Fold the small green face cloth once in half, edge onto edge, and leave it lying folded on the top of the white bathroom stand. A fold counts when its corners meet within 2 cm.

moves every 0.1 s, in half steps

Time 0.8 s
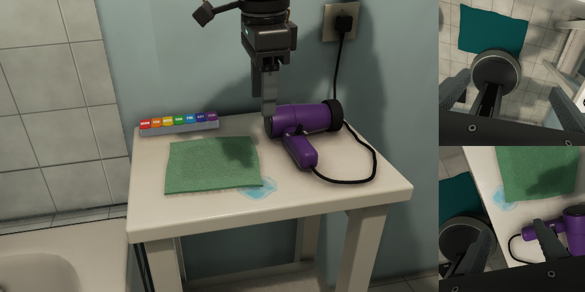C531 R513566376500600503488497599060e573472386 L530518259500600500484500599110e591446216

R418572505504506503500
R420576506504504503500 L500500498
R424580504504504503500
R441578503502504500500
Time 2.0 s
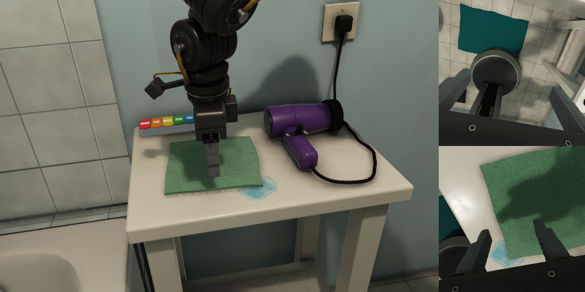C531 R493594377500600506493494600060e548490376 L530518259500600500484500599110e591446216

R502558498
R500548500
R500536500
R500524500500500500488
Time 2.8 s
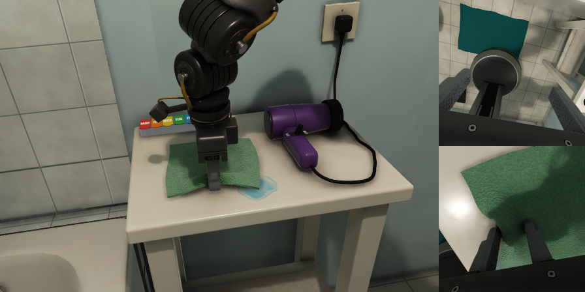C531 R493603379499600506493494600029e546497377 L531518259500600500484500599110e591446216

R499508518500500500490
R499506516500500500490
R501508518500500498490
R501508516500500498492
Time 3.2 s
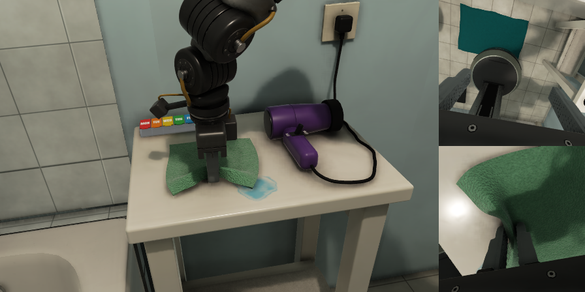C531 R493603382499600507493493600010e546497377 L531518259500600500484500599110e591446216

R501506518500500500493
R499506516498500500495
R500506512
R501504508
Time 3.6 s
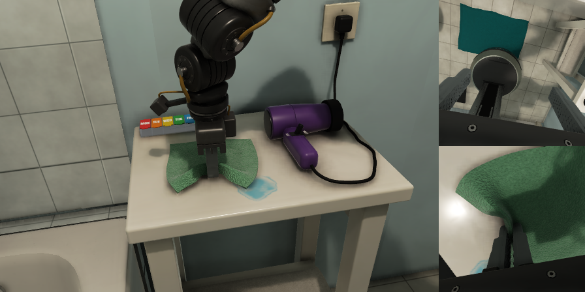C531 R492602384499600506492494600006e546498378 L530518259500600500484500599110e591446216

R501488506498500500500
R501470508494500499500
R501458516490500498500
R500454526490500498500
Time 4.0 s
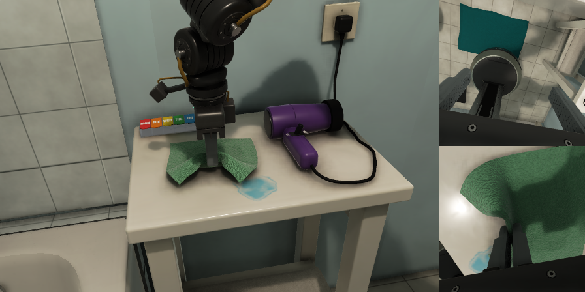C531 R493596387500600501492499600005e548495379 L530518259500600500484500599110e591446216

R498462536492500499500
R497474542494500499500
R497488530
hold
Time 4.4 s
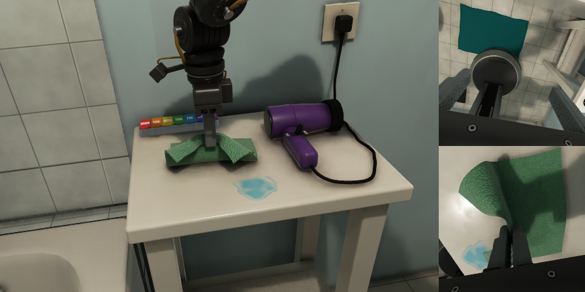C531 R492592394500600497492503600005e550495380 L530518259500600500484500599110e591446216

hold
hold
hold
hold
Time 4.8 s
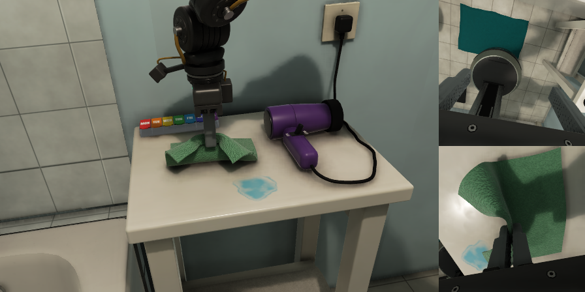C531 R492592394500600498492502600005e550495380 L530518259500600500484500599110e591446216

hold
hold
hold
R501502518496506499500
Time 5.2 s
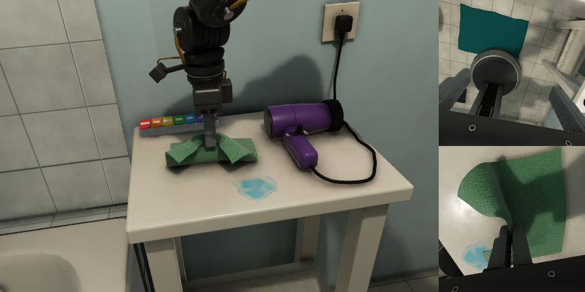C531 R492592394500600498492502600005e550495380 L530518259500600500484500599110e591446216

R502508537494508501500
R503520547494506501500
R499528544494502501500
R499532532494502499500
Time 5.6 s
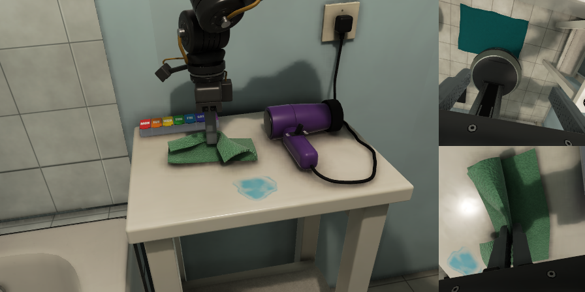C531 R492596403500600493496507600005e549500382 L530518259500600500484500599110e591446216

R499530520496500499517
R500518510
R499502508500500502539
R500486512
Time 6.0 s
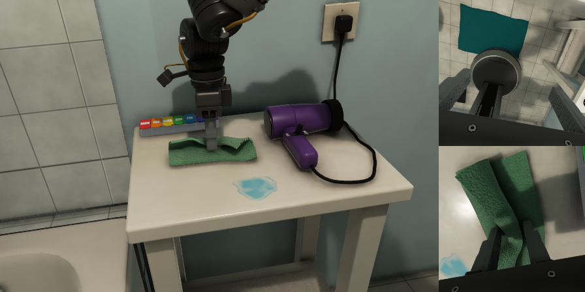C531 R492599405500600491496509600040e548505382 L530518259500600500484500599110e591446216

R501474518504500501534
R503456521508500499500
R509440518510500500530
R523422506510500500500
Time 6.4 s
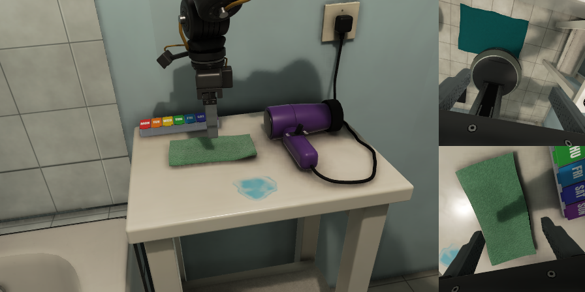C531 R493589409500600497496503600087e549500382 L530518259500600500484500599110e591446216

R542412492508500499530
R562414477506500501500
R578428470
R576450469
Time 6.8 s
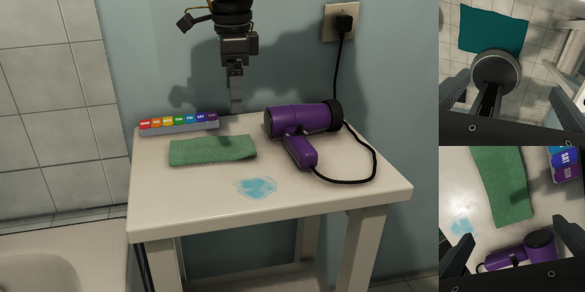C531 R506573405499600500496499600110e564484387 L530518259500600500484500599110e591446216

R563470476e559464522
R535486485
hold
R503500496
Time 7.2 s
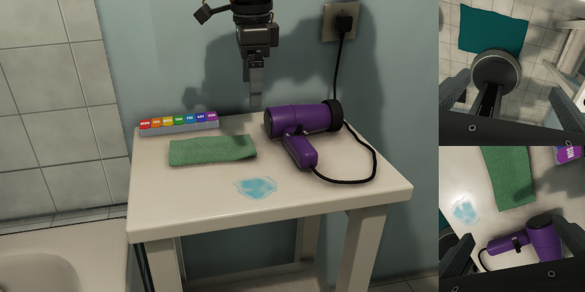C531 R512570403499600500496500600110e572479390 L530518259500600500484500599110e591446216

R500500498
hold
hold
hold
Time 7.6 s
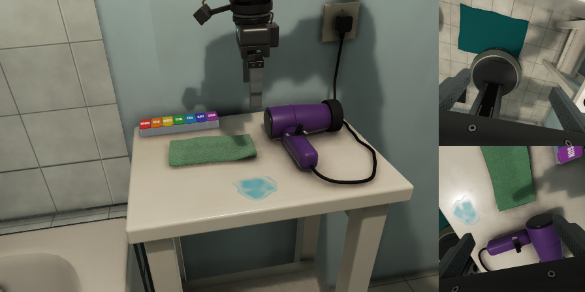C531 R513570402500600500496500600110e572479390 L530518259500600500484500599110e591446216

hold
hold
hold
hold
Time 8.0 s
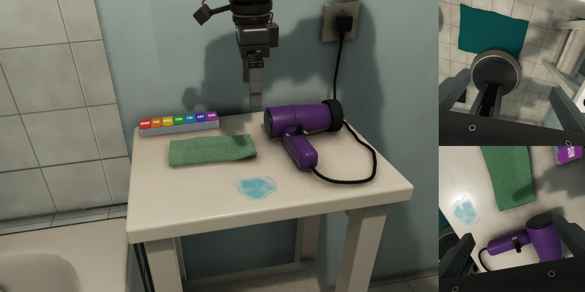C531 R512570402500600500496500600110e572479390 L530518259500600500484500599110e591446216

hold
hold
hold
hold
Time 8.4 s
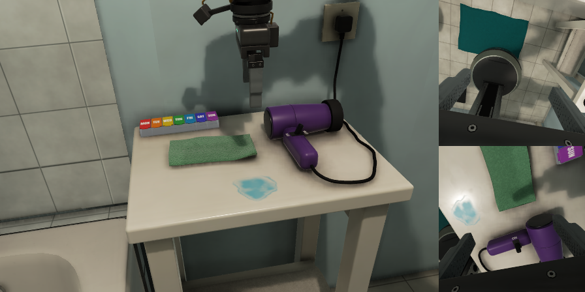C531 R512570402500600500496500600110e572479390 L530518259500600500484500599110e591446216

done
